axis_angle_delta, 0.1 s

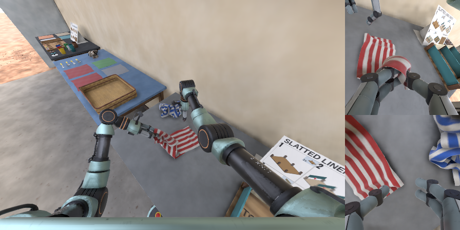R 652 -77 124, -1 0 -100, 100 -1 -1, 45, tips 0 -32 145, 12 30 147, -12 30 147. L 456 87 201, -3 -84 -55, -83 -28 48, 0, tips 0 6 145, 12 -4 147, -12 -4 146. Base. Head 0 48. Camera 131 0 715, 67 0 -74, 0 -100 0

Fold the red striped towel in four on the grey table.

right position: -0.2 -0.4 -0.4; rotation: 0.00 0.00 1.00 3.5; gripper: 4.5; thumb: 0.0 0.0 0.0; index: 0.0 0.0 0.0; middle: 0.0 0.1 0.0
left position: -0.1 1.8 0.1; rotation: 0.54 -0.78 -0.33 6.9; thumb: 0.0 -2.9 -1.9; index: 0.0 2.3 -1.3; middle: 0.0 2.4 -1.3
base: 0.0 0.0 0.0
